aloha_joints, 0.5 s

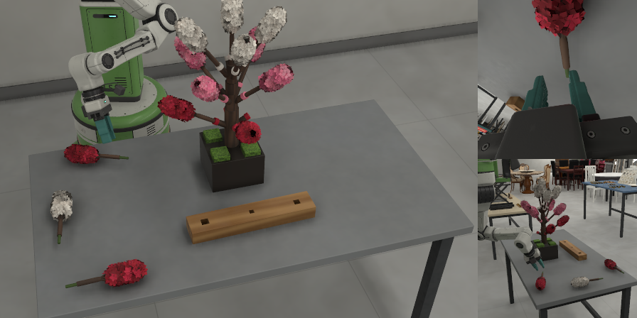R joints -117 45 132 134 -6 -85 63, 604 91 795, 41 27 -87, -91 9 -40, 32. Torso joints 478. Base. Camera 2178 472 2005, -77 1 -63, 0 100 1
[-2.047, 0.793, 2.304, 2.342, -0.109, -1.479, 1.092, 0.34, 0.478, 0.000, 0.000, 0.000]

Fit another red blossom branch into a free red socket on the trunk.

[-1.997, 0.768, 2.280, 2.293, -0.134, -1.515, 1.129, 0.34, 0.478, 0.000, 0.000, 0.000]
